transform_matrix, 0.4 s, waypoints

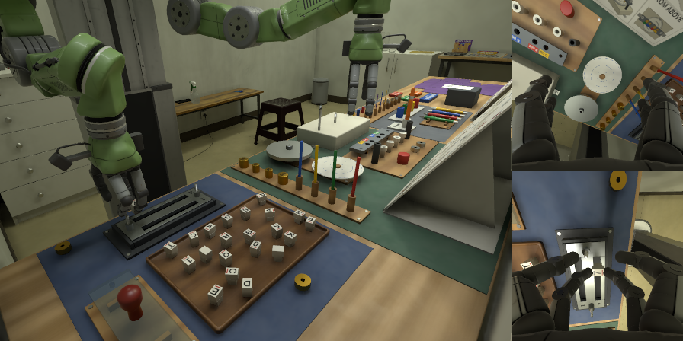R 318 -166 868, -10 -1 -100, -99 -10 10, 46, tips 18 -31 131, 18 31 130, -18 16 149, -18 -15 149. L 465 364 996, 0 0 -100, 57 -82 0, 126, tips 18 74 147, 18 -74 147, -18 -74 147, -18 74 147. Base. Camera 842 -271 1172, -69 57 -45, 65 76 -3
right matrix: 0.103 -0.990 -0.095 0.318 -0.995 -0.102 -0.011 -0.166 0.001 0.096 -0.995 0.868; gripper: 0.046; thumb: 0.018 -0.031 0.131; index: 0.018 0.031 0.130; middle: -0.018 0.016 0.149; ring: -0.018 -0.015 0.149
left matrix: 0.819 0.573 -0.001 0.465 0.573 -0.819 0.001 0.364 0.000 -0.002 -1.000 0.996; gripper: 0.126; thumb: 0.018 0.074 0.147; index: 0.018 -0.074 0.147; middle: -0.018 -0.074 0.147; ring: -0.018 0.074 0.147
base: 0.000 0.000 0.000

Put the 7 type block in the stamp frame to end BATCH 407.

right matrix: 0.101 -0.989 -0.103 0.317 -0.995 -0.100 -0.014 -0.166 0.004 0.104 -0.995 0.858; thumb: 0.018 -0.031 0.130; middle: -0.018 0.009 0.147; ring: -0.018 -0.009 0.147
left matrix: 0.819 0.574 0.000 0.466 0.574 -0.819 0.000 0.364 0.000 0.000 -1.000 0.995
